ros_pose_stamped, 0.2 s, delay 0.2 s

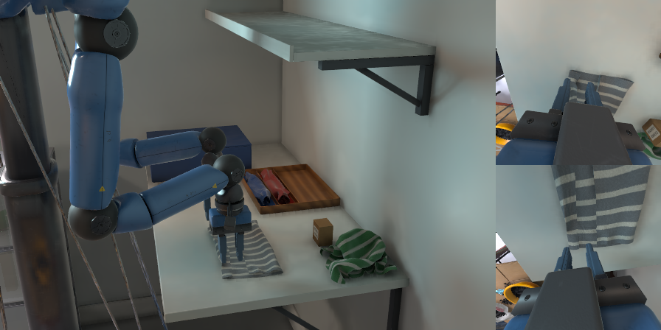R 324 -147 57, 0 0 -100, 100 -8 0, 30. L 342 88 56, 0 0 -100, 100 -8 0, 31. Base. Camera 38 -1222 709, 28 90 -35, 95 -30 -1
right_pose: {position: {x: 0.3236, y: -0.1474, z: 0.0565}, orientation: {x: 0.733, y: 0.680, z: -0.001, w: 0.003}}
right_gripper: {position: 0.0298}
left_pose: {position: {x: 0.3417, y: 0.0882, z: 0.0563}, orientation: {x: -0.734, y: -0.679, z: 0.000, w: 0.001}}
left_gripper: {position: 0.0310}
base: {forward: 0.0000, left: 0.0000, turn_left: 0.000}

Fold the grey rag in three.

right_pose: {position: {x: 0.3134, y: -0.1477, z: 0.0296}, orientation: {x: 0.733, y: 0.680, z: 0.000, w: 0.003}}
right_gripper: {position: 0.0368}
left_pose: {position: {x: 0.3336, y: 0.0866, z: 0.0296}, orientation: {x: -0.734, y: -0.679, z: 0.000, w: 0.001}}
left_gripper: {position: 0.0346}
base: {forward: 0.0000, left: -0.0001, turn_left: 0.000}
